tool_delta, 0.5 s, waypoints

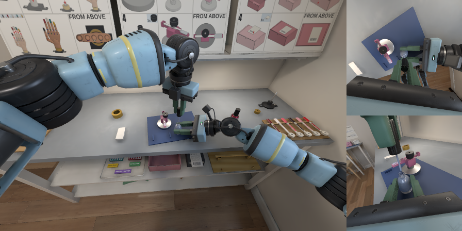R 20 399 347, -92 30 25, 26 -1 97, 32. L 23 299 347, 0 100 0, 86 0 -51, 16. Base. Head -1 43. Camera 1210, 0 68 73, 100 0 0

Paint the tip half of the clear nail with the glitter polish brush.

R494499501501498501489 L500500500500500500492 B500500500 E500499
